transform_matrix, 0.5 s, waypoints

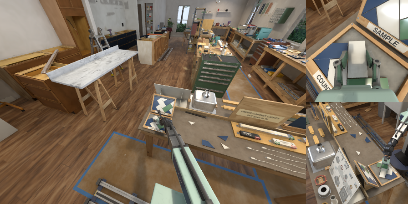R 701 370 839, 54 53 -65, 70 -71 0, 52. Base. Camera 35 196 1685, 71 23 -66, 31 -95 0
matrix: 0.465 0.701 0.541 0.701 0.460 -0.713 0.529 0.370 0.756 0.003 -0.654 0.839; gripper: 0.052
base: 0.000 0.000 0.000

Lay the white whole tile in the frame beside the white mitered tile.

matrix: 0.467 0.701 0.538 0.697 0.455 -0.713 0.534 0.370 0.758 -0.005 -0.652 0.837; gripper: 0.062
